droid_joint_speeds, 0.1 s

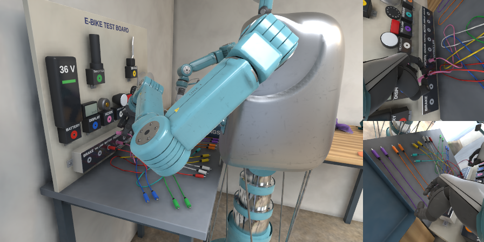R joints 101 68 -117 110 99 -53 -66, 407 -319 130, 17 -29 -94, -13 94 -31, 12, tips 17 28 106, 18 66 108, 6 43 74. L joints 44 33 -56 117 19 -76 6, 496 123 142, 35 31 -88, -66 75 0, 0, tips 17 -35 106, 24 -56 107, 6 -45 62. Torso joints 336. Base. Camera 92 738 429, 26 -92 -30, -96 -29 4

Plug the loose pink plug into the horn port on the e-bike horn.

[0.00, 0.00, 0.00, 0.01, -0.01, 0.00, 0.02, 0.87, 0.000, 0.000, 0.000, 0.000, 0.000, 0.000, 0.000, 0.000, 0.000, 0.13, 0.21, -0.02, 0.03, 0.52, 0.52, -0.63, 1.00, 0.009, -0.024, -0.023, 0.006, 0.019, -0.013, 0.000, 0.000, 0.000, 0.000, 0.000, 0.000, 0.00]
